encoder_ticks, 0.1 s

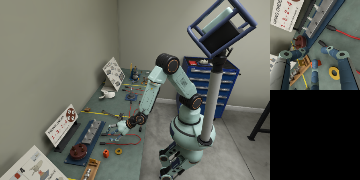R joints -32 27 126 -134 36 -22, 509 217 108, 78 3 -63, -63 -2 -78, 37, tips 0 -26 146, 23 13 147, -23 13 147. Torso joints 286. Base. Camera 310 907 857, 6 -86 -50, -100 -8 2
1685,2356,3479,518,2462,1793,37,0,-26,146,23,13,147,-23,13,147,286,0,0,2048

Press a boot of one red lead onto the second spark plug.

1706,2378,3469,457,2459,1824,37,0,-26,146,23,13,147,-23,13,147,286,0,0,2048
